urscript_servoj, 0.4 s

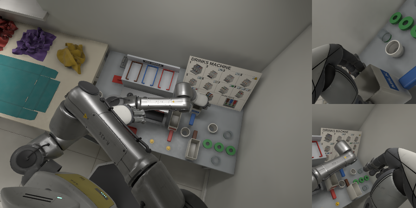R joints 149 44 -96 101 -64 98 -68, 407 5 599, 0 0 -100, 82 -57 0, 104, tips 9 -10 133, 25 112 135, 7 113 135, -11 113 131. L joints 76 3 -60 48 65 -50 -23, 783 -174 172, 24 7 -97, -29 96 0, 49, tips 13 -17 134, 27 -83 135, 7 -83 135, -11 -47 60. Torso joints 712. Base. Camera 328 -188 1271, 27 19 -94, 56 -83 0
servoj([2.6032, 0.7617, -1.6718, 1.7619, -1.1248, 1.7044, -1.1875]) # right
rq_move(0) # right
set_thumb([0.009, -0.010, 0.133]) # right
set_index([0.025, 0.112, 0.135]) # right
set_middle([0.007, 0.113, 0.135]) # right
set_ring([-0.011, 0.113, 0.131]) # right
servoj([1.3246, 0.0437, -1.0422, 0.8296, 1.1389, -0.8789, -0.3958]) # left
rq_move(134) # left
set_thumb([0.013, -0.017, 0.134]) # left
set_index([0.027, -0.083, 0.135]) # left
set_middle([0.007, -0.083, 0.135]) # left
set_ring([-0.011, -0.047, 0.060]) # left
set_torso([0.712])
set_base([0.000, 0.000, 0.0000])

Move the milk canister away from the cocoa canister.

servoj([1.2999, 0.0137, -1.0499, 0.7704, 1.1374, -0.8349, -0.4348]) # left
rq_move(170) # left
set_thumb([0.018, -0.062, 0.119]) # left
set_index([0.023, -0.058, 0.129]) # left
set_middle([0.006, -0.059, 0.127]) # left
set_base([0.000, 0.000, 0.0001])
